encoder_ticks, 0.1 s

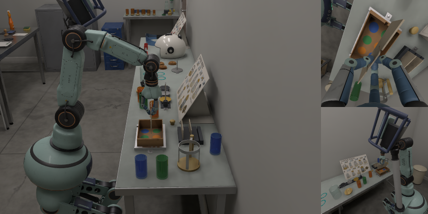R joints 6 -7 110 4 65 -4, 367 -26 149, -2 5 -100, 100 -7 -2, 0, tips 0 -10 146, 5 4 145, -5 3 146. Torso joints 88. Base. Camera 291 -1430 878, 8 89 -45, 100 -9 -1
2120,1968,3305,2097,2790,2005,0,0,-10,146,5,4,145,-5,3,146,88,0,0,2048

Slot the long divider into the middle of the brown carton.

2122,1972,3320,2099,2775,1997,14,0,8,135,-15,-9,128,16,-10,128,88,0,0,2048
